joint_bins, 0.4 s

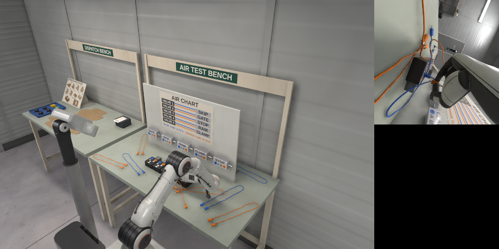R joints 1 47 95 65 88 115, 723 250 949, 72 62 -30, -64 77 3, 0, tips 25 51 155, 26 79 157, 9 64 88, -15 62 79, -32 60 72. Torso joints 547. Base. Camera -374 -674 2063, 68 57 -46, 64 -77 -2

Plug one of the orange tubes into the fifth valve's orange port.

128 137 126 131 128 117 1 128 128 128 128 128 128 128 128 128 127 127 129 128 127 128 128 128 128 128
